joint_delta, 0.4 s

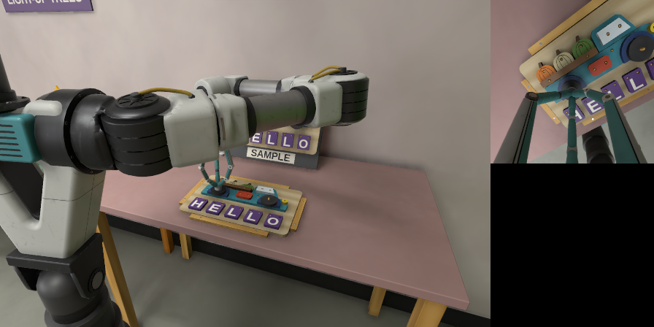R joints 100 61 -100 119 -91 84 42, 422 -214 62, 0 0 -100, -97 -26 0, 1, tips 0 -7 199, 4 3 199, -7 4 199. Torso joints 292. Base. Camera -341 -427 546, 87 14 -47, 15 -99 -1

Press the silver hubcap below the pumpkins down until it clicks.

R486498494494487487497499t500505499i496497498m505497498 B500500500
